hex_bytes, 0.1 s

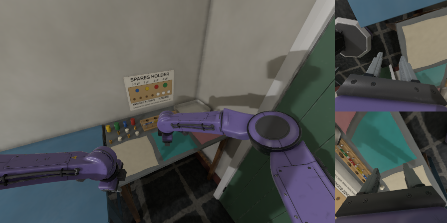R 0 528 473, 1 92 38, 0 38 -92, 60. L -200 539 242, 0 98 18, 1 -18 98, 44. Base. Head 0 36. Camera 1473, 0 58 81, 100 0 0

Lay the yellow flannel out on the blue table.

80C8008048007FB8115C07F88048028008008008859117FC790800800
